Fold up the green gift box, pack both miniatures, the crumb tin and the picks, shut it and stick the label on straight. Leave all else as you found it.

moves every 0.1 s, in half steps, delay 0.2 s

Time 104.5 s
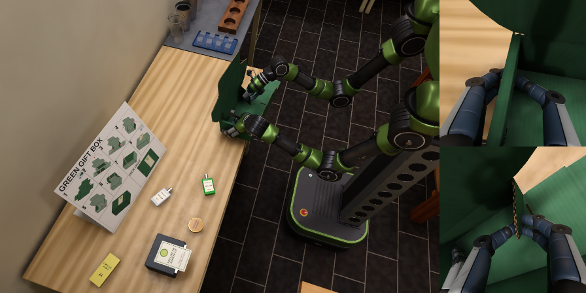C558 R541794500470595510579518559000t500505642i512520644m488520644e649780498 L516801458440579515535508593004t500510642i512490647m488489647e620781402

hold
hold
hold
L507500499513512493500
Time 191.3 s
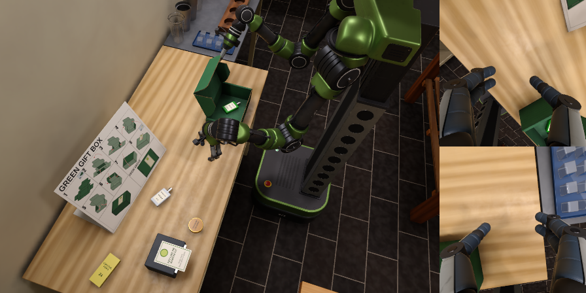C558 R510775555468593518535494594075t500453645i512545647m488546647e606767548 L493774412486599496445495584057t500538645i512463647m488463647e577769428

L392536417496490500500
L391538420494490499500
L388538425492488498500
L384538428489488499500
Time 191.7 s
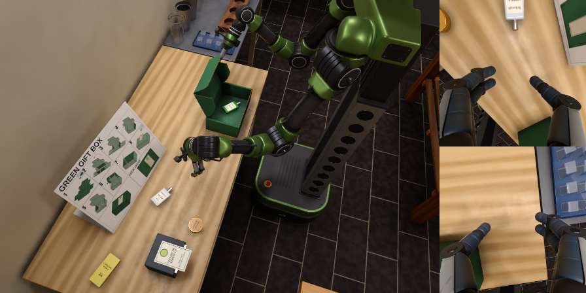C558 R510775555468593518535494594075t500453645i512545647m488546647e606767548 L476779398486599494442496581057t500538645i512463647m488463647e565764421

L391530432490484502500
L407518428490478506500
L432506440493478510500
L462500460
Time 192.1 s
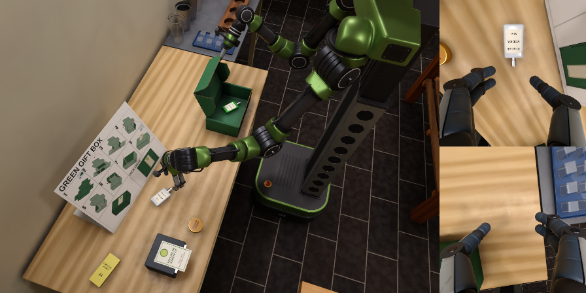C558 R510775555468593518535494594075t500453645i512545647m488546647e606767548 L457785385488599489436501577057t500538645i512463647m488463647e552755414

L484496483497492505500
hold
hold
hold
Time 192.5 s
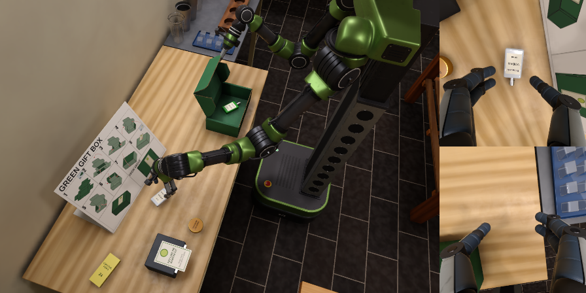C558 R510775555468593518535494594075t500453645i512545647m488546647e606767548 L451786378486598486430500571057t500538645i512463647m488463647e547751411

hold
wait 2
L503498504
hold
hold
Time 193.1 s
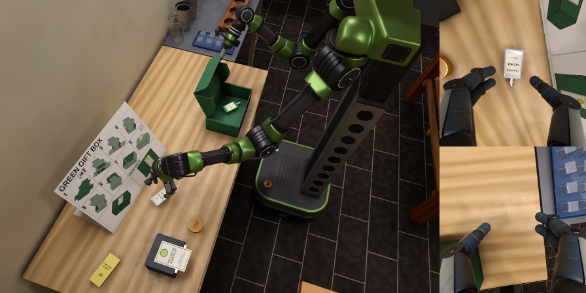C558 R510775555469593518535494594075t500453645i512545647m488546647e606767548 L450786378485598485429500571057t500538645i512463647m488463647e547751411

hold
L497532501t500504501i500496500m500496500
L493566501
L495582502t500504500i500496500m500496500
L496574503
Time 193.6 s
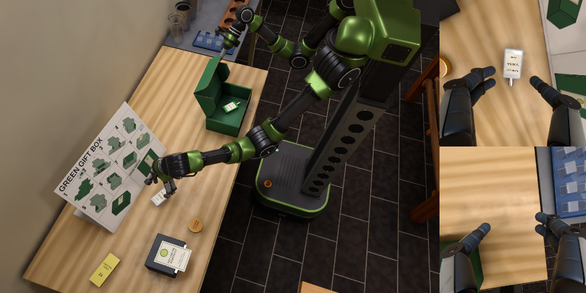C558 R510775555468593518535494594075t500453645i512545647m488546647e606767548 L450787379485598485429500571058t500538645i512463647m488463647e547751411

L499556502
L502538501
L504522502
hold
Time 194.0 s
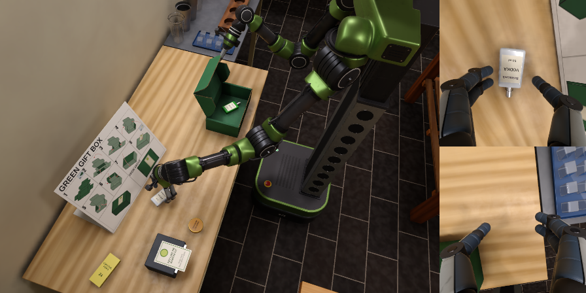C558 R510775555469593518535494594075t500453645i512545647m488546647e606767548 L449799379486598485429500571066t500542645i512459647m488459647e547752412

hold
hold
hold
Lt500495500i500505500m500505500
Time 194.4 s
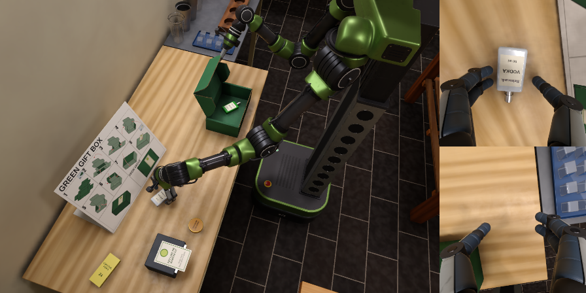C558 R510775555468593518535494594075t500453645i512545647m488546647e606767548 L449802379485598485429500571066t500542645i512459647m488459647e548752412

hold
Lt500495500i500505500m500505500
Lt500495500i500505500m500505500
Lt500495500i500505500m500505500
Lt500495500i500505500m500505500
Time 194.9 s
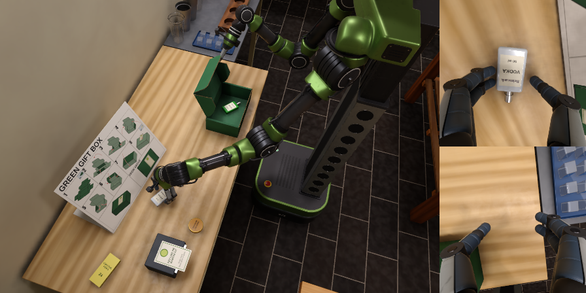C558 R510775555469593518535494594075t500453645i512545647m488546647e606767548 L449802379485598485429500571057t500537645i512464647m488464647e548752412

Lt500495500i500505500m500505500
Lt500495500i500505500m500506500
Lt500495500i500506500m500506500
Lt500499500i500501500m500501500
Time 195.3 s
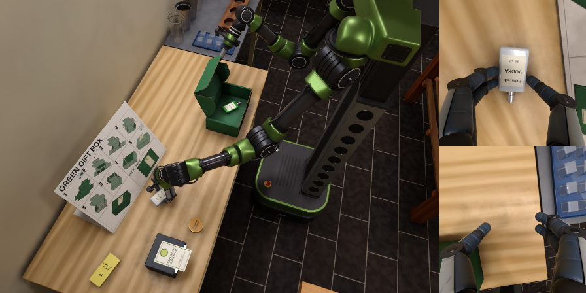C558 R510775555468593518535494594075t500453645i512545647m488546647e606767548 L449802379485598485429500571045t500532645i512469647m488469647e548752412

Lt500494499i500505499m500505499
Lt500488497i500509498m500509498
Lt500484495i500512496m500512496
Li500512497
Lt500484496i500513497m500513497
hold
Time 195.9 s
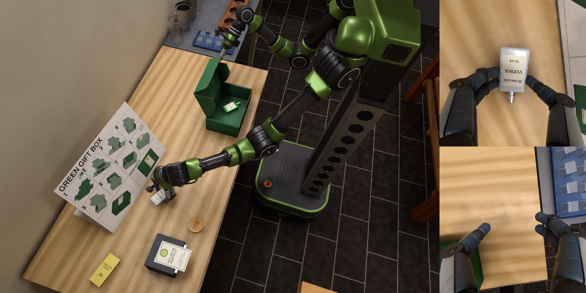C558 R510775555469593518535494594075t500453645i512545647m488546647e606767548 L449803379485598485429500571041t500529645i512471647m488471647e548752412

hold
L502468501
L504438500
L516416490498500499500
L535416480496498495500
L569440468491496491500
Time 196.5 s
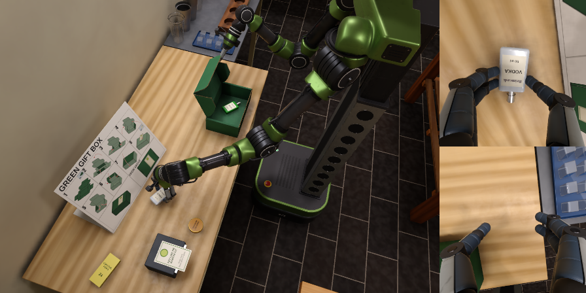C558 R510775555469593518535494594075t500453645i512545647m488546647e606767548 L449799379485598485429500571041t500529645i512471647m488471647e548752412

L599470462487494486500
L624488475484492483500
L634492498482490479500
L631484535480490478500
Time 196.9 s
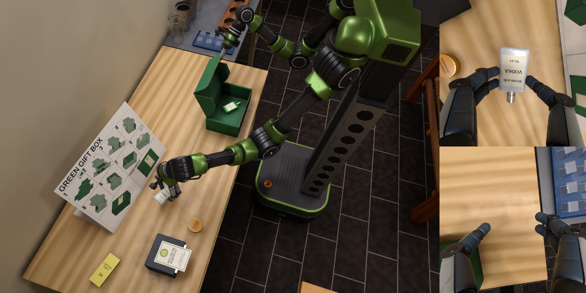C558 R510775555469593518535494594075t500453645i512545647m488546647e606767548 L457789374489598481428505570041t500529645i512471647m488471647e551754412

L620476568480490478500
L605468593481490481500
L592464609482488484500
L580460619483488489500
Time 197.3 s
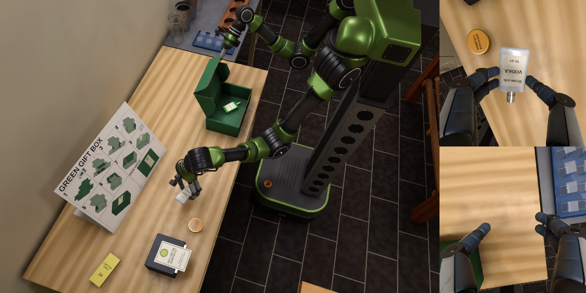C558 R510775555469593518535494594075t500453645i512545647m488546647e606767548 L478787377501596471426520565041t500529645i512471647m488471647e562762418

L574458627486490493500
L568458628488492496500
L565458631491492500500
L565458631492494503500
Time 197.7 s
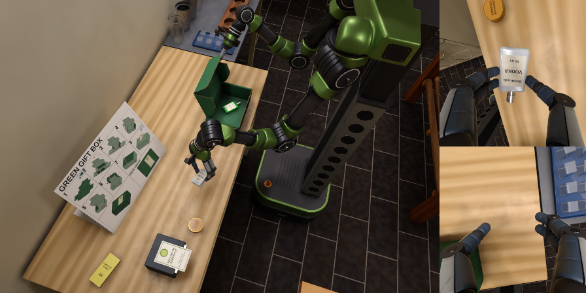C558 R510775555469593518535494594075t500453645i512545647m488546647e606767548 L492781394509592462424531558041t500529645i512471647m488471647e571767428

L565460631495496506500
L565462631498500508500
L565466631502502510500
L565468631506508510500
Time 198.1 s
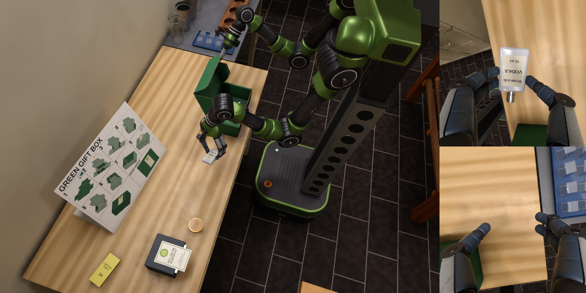C558 R510775555469593518535494594075t500453645i512545647m488546647e606767548 L502774415509590458422533553041t500529645i512471647m488471647e579769435

L566472632508512511500
L564478633511520510500
L562484632513528509500
L550494624517538507500
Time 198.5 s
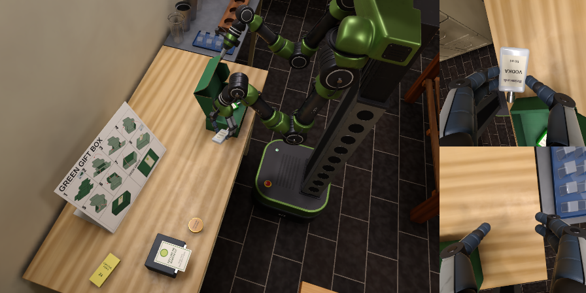C558 R510775555469593518535494594075t500453645i512545647m488546647e606767548 L512769436502591459422528556041t500529645i512471647m488471647e587771439

L540504613519544503500
L523514598518548500500
L510520584518548500500
L496526572518548500500
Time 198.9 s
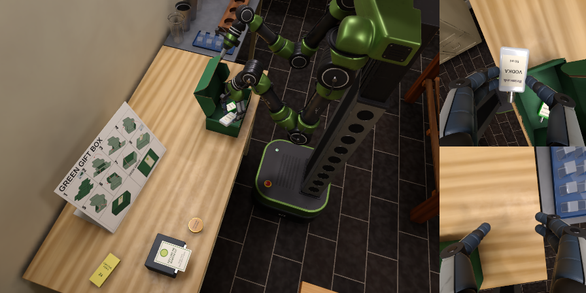C558 R510775555468593518535494594075t500453645i512545647m488546647e605767548 L520767456492594466433520571041t500529645i512471647m488471647e594771439

L485532562519548499500
L477536553521548499500
L469540542522546500500
L470548532520538501500
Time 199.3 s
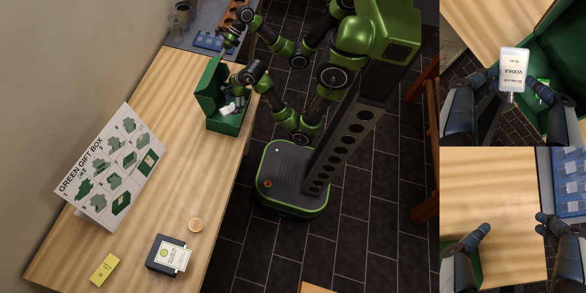C558 R510775555468593518535494594075t500453645i512545647m488546647e605767548 L520771469484596478454512588041t500529645i512471647m488471647e596772439

L475556521516528504500
L485566512510516503500
L493572505
L499576502
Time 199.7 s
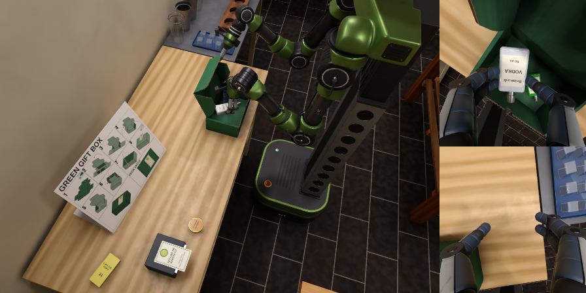C558 R510775555468593518535494594075t500453645i512545647m488546647e605767548 L515779475481598492475503597041t500529645i512471647m488471647e597772438

L503574499
L503568499
L503558499
L503548499
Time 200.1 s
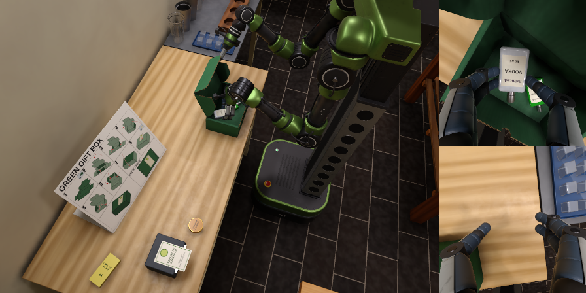C558 R510775555468593518535494594075t500453645i512545647m488546647e606767548 L513791476480598495478501598041t500529645i512471647m488471647e603772436

L503540499
L503526499
hold
hold
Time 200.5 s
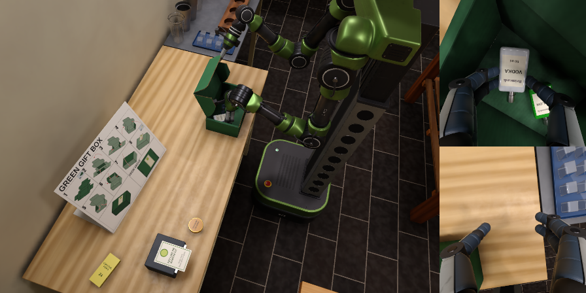C558 R510775555468593518535494594075t500453645i512545647m488546647e605767548 L513800476480598495478501598041t500529645i512471647m488471647e606771435

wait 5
L501500498
hold
hold
hold
Lt500492499i500507499m500507499
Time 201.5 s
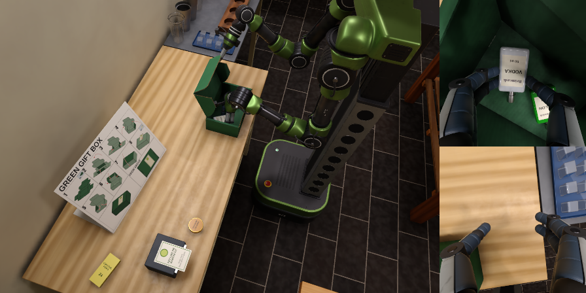C558 R510775555468593518535494594075t500453645i512545647m488546647e605767548 L513802476480598495478501598041t500529645i512471647m488471647e607771435

Lt500499500i500501500m500501500
Lt500501500i500498500m500498500
Lt500502500i500497500m500497500
Lt500503500i500496500m500496500
Lt500507500i500494500m500494500
Lm500494500
Li500497500m500494500
hold
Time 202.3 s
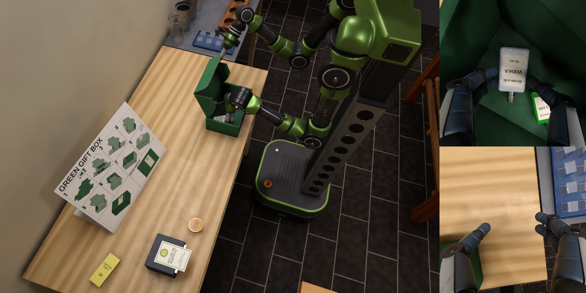C558 R510775555468593518535494594075t500453645i512545647m488546647e605767548 L513802476480598495478501598049t500533645i512466647m488467647e607771435

Lm500498500
Lm500501500
hold
L503488499
L502470501
L500444500
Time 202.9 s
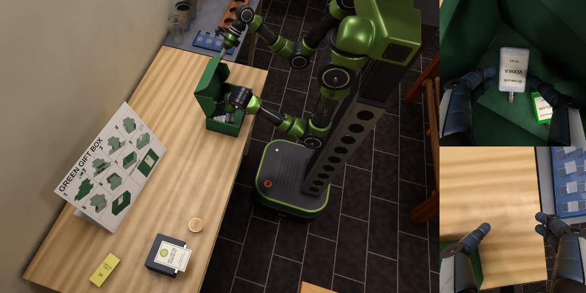C558 R510775555468593518535494594075t500453645i512545647m488546647e605767548 L513802476480598495478501598058t500538645i512464647m488462647e607771435

L500420500
L500400500
L503390499
L505386487509500500500
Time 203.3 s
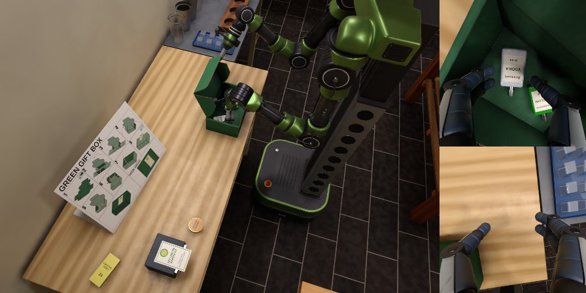C558 R510775555468593518535494594075t500453645i512545647m488546647e605767548 L513795476480598495478500598057t500538645i512464647m488463647e605771435

L508386463523500499500
L510384438534502500500
L513386419539504503500
L510392404537506508500
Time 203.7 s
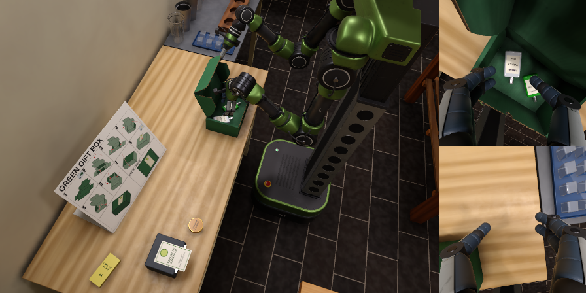C558 R510775555468593518535494594075t500453645i512545647m488546647e605767548 L514777474479598499478496597057t500538645i512464647m488463647e598772438

L500406392532506512500
L478428387522504514500
L451458386516500513500
L424492395508494506500
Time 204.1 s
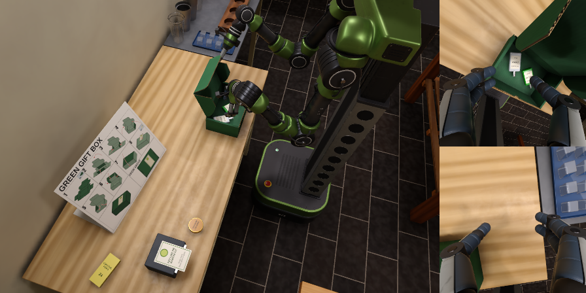C558 R510775555468593518535494594075t500453645i512545647m488546647e606767548 L515760461477595521481475595057t500538645i512464647m488463647e593771437

L403522409502490501500
L393546428496488495500
L390564447490486493500
L391578463482488491500
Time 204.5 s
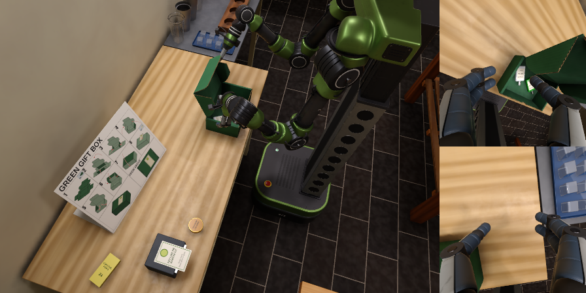C558 R510775555468593518535494594075t500453645i512545647m488546647e605767548 L504756444472592527481467592057t500538645i512464647m488463647e583770432

L393590480476490490500
L401594500468494488500
L408594520462498487500
L431560541462506491500
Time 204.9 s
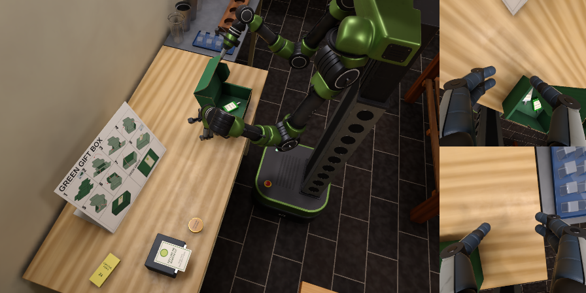C558 R510775555468593518535494594075t500453645i512545647m488546647e606767548 L486767436475595519473475593057t500538645i512464647m488463647e573768429

L468506558467512498500
L497470557476514503500
L509466539
hold
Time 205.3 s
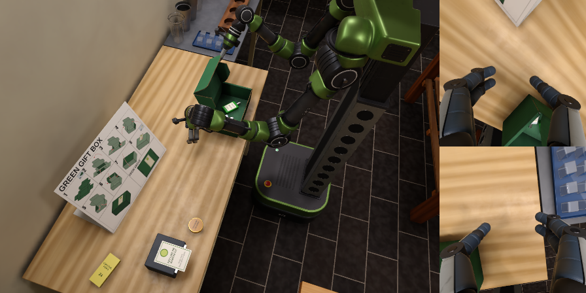C558 R509775555469593518535494594075t500453645i512545647m488546647e606767548 L474779440482598500474495596057t500538645i512464647m488463647e565765433

hold
hold
hold
R532472508491498504500 L502498501
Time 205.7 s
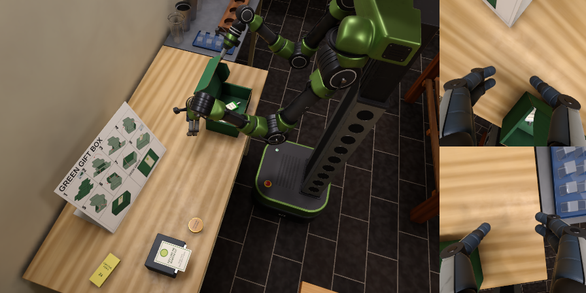C558 R510775555468593518535494594075t500453645i512545647m488546647e606767548 L475774444480598495478500598057t500538645i512464647m488463647e564765435

R563444513481494510500
R589424515476492515500
R599418514476488517500
R602418508480486517500
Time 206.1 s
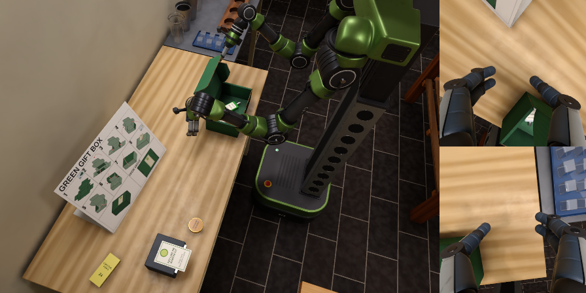C558 R513771556467593514534498594075t500453645i512545647m488546647e608768548 L475775444480598495478500598057t500538645i512464647m488463647e564765435

R597424504483486516500
R572446500490490511500
hold
R519488499
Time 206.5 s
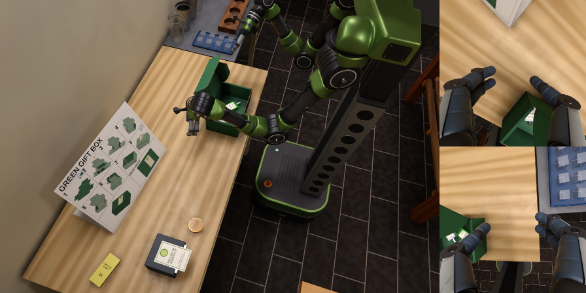C558 R528758557457590500527513596075t500453646i512545647m488546647e615769550 L475774445480598495478500598057t500538645i512464647m488463647e564764435

hold
hold
hold
hold
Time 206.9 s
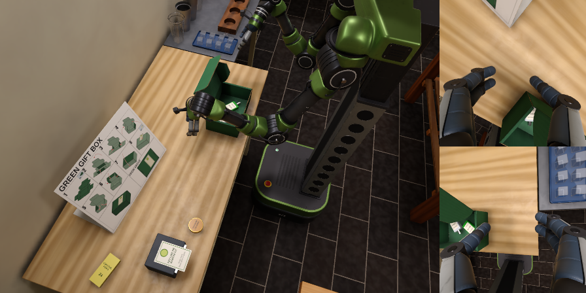C558 R533755557455589497524516596075t500453645i512545647m488546647e617770550 L475774444480598495478500598057t500538645i512464647m488463647e564764435

hold
R502498501
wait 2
B500502500
B499508500
R503498499 B497517500
B496526500
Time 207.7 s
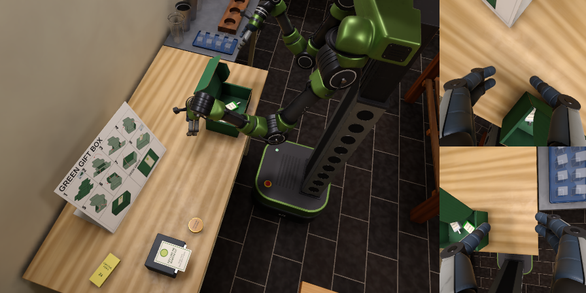C558 R533755557455589497524516596075t500453645i512545647m488546647e617770550 L475774444480598495478500598057t500538645i512464647m488463647e564764435

B495535499
B494543499
B492550499
B491555500
